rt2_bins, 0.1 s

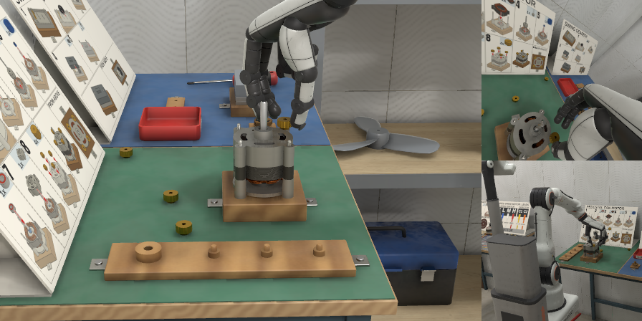R 581 -59 126, 0 0 -100, 55 -83 0, 34, tips 15 35 177, 34 90 178, 9 91 178, -14 57 94, -30 55 84. Camera 730 882 450, -9 -92 -39, -100 10 0

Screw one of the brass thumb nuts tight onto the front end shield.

0 125 132 128 128 128 128 211 125 129 128 128 128 128 128 128 128 128 128 127 128 128 128
